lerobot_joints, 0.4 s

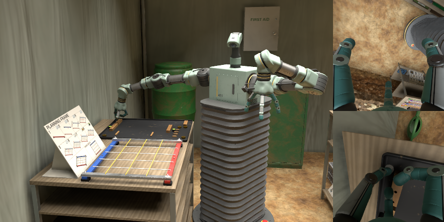R joints 65 76 -97 27 -88 62 8, 303 -867 24, 9 -31 -95, -26 91 -32, 10, tips 0 0 147, 17 10 109, -16 10 109. L joints 119 72 -91 107 -132 148 -111, 382 416 328, 0 0 -100, 0 -100 0, 142, tips 0 82 147, 71 -41 147, -71 -41 147. Torso joints 357. Base. Camera 1724 1237 743, -65 -71 -26, -73 68 -2
{"right_j1.pos": 64.5, "right_j2.pos": 76.4, "right_j3.pos": -97.1, "right_j4.pos": 27.3, "right_j5.pos": -88.3, "right_j6.pos": 62.5, "right_j7.pos": 7.8, "right_grip.pos": 7, "right_thumb_x.pos": 0.0, "right_thumb_y.pos": -0.4, "right_thumb_z.pos": 147.2, "right_index_x.pos": 16.7, "right_index_y.pos": 9.5, "right_index_z.pos": 108.7, "right_middle_x.pos": -16.3, "right_middle_y.pos": 9.9, "right_middle_z.pos": 108.5, "left_j1.pos": 119.0, "left_j2.pos": 71.8, "left_j3.pos": -90.6, "left_j4.pos": 107.5, "left_j5.pos": -132.2, "left_j6.pos": 147.7, "left_j7.pos": -110.7, "left_grip.pos": 100, "left_thumb_x.pos": 0.0, "left_thumb_y.pos": 82.0, "left_thumb_z.pos": 146.6, "left_index_x.pos": 71.1, "left_index_y.pos": -41.1, "left_index_z.pos": 146.5, "left_middle_x.pos": -71.1, "left_middle_y.pos": -41.0, "left_middle_z.pos": 146.5, "t1.pos": 356.7, "forward.pos": 0.0, "left.pos": 0.0, "turn_left.pos": 0.0}

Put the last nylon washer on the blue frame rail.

{"right_j1.pos": 62.4, "right_j2.pos": 76.8, "right_j3.pos": -96.3, "right_j4.pos": 25.9, "right_j5.pos": -85.8, "right_j6.pos": 62.2, "right_j7.pos": 5.3, "right_grip.pos": 7, "right_thumb_x.pos": 0.0, "right_thumb_y.pos": -1.3, "right_thumb_z.pos": 147.4, "right_index_x.pos": 16.8, "right_index_y.pos": 9.5, "right_index_z.pos": 108.6, "right_middle_x.pos": -15.8, "right_middle_y.pos": 9.4, "right_middle_z.pos": 108.7, "left_j1.pos": 119.0, "left_j2.pos": 71.7, "left_j3.pos": -90.6, "left_j4.pos": 107.5, "left_j5.pos": -132.2, "left_j6.pos": 147.8, "left_j7.pos": -110.6, "left_grip.pos": 100, "left_thumb_x.pos": 0.0, "left_thumb_y.pos": 82.0, "left_thumb_z.pos": 146.6, "left_index_x.pos": 71.1, "left_index_y.pos": -41.1, "left_index_z.pos": 146.5, "left_middle_x.pos": -71.1, "left_middle_y.pos": -41.0, "left_middle_z.pos": 146.5, "t1.pos": 356.6, "forward.pos": -0.1, "left.pos": -0.1, "turn_left.pos": 0.0}
